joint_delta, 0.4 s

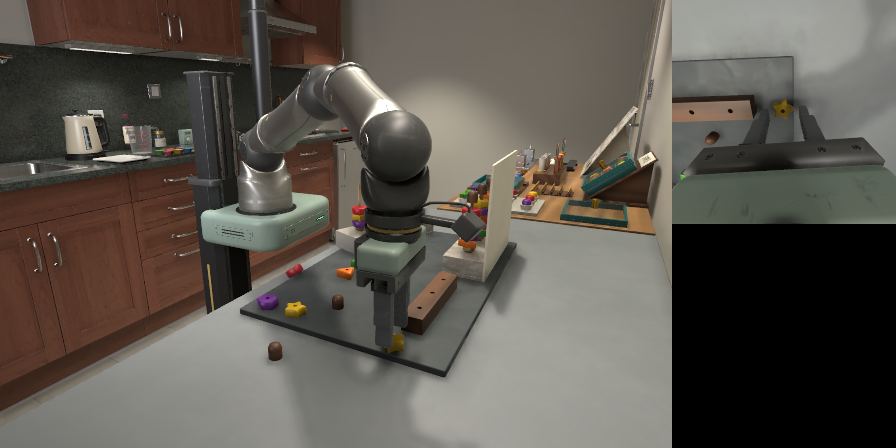R joints 28 65 -31 46 29 75 -51, 588 -447 40, 0 0 -100, 2 -100 0, 42. Torso joints 501. Base. Camera 761 -892 314, -47 84 -28, 87 49 -2

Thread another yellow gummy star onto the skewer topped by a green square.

R492505495519507474495496
